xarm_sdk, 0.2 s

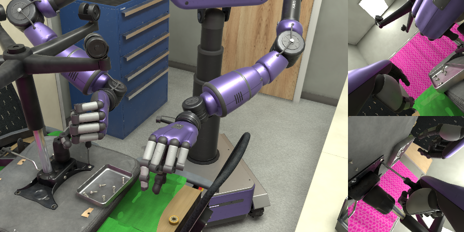R 577 -756 925, 35 -93 12, 94 35 2, 0, tips 61 113 179, 35 74 111, 9 70 112, -18 66 103, -39 65 96. L 754 -480 793, 57 -42 -71, -52 49 -70, 25, tips 26 -46 218, 37 -119 220, 3 -76 130, -18 -70 116, -37 -69 104. Camera 1647 -705 1605, -81 26 -52, 29 96 2
right.set_servo_cartesian([576.7, -756.4, 924.5, 9.7, 82.8, -59.7])
right.set_gripper_position(0)
right.move_thumb(61.1, 113.5, 178.7)
right.move_index(35.2, 73.5, 111.1)
right.move_middle(9.4, 70.4, 111.5)
right.move_ring(-17.5, 66.3, 102.5)
right.move_little(-38.5, 65.1, 95.6)
left.set_servo_cartesian([753.7, -479.9, 792.6, -135.3, 3.7, -130.0])
left.set_gripper_position(127)
left.move_thumb(26.2, -46.1, 218.1)
left.move_index(37.1, -118.6, 219.6)
left.move_middle(2.8, -76.0, 129.7)
left.move_ring(-18.0, -70.4, 115.8)
left.move_little(-37.1, -68.5, 104.4)

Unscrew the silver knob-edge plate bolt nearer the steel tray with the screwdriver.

right.set_servo_cartesian([578.7, -757.1, 924.5, 9.7, 82.9, -59.7])
right.move_thumb(60.6, 114.6, 178.0)
right.move_index(36.2, 73.5, 111.1)
right.move_middle(9.4, 71.1, 111.0)
right.move_ring(-17.6, 66.4, 102.2)
right.move_little(-37.9, 66.0, 95.0)
left.set_gripper_position(126)
left.move_thumb(26.3, -46.2, 218.1)
left.move_index(35.6, -118.2, 219.4)
left.move_middle(2.8, -76.3, 130.0)
left.move_ring(-18.1, -70.5, 115.8)
left.move_little(-36.4, -68.5, 104.2)
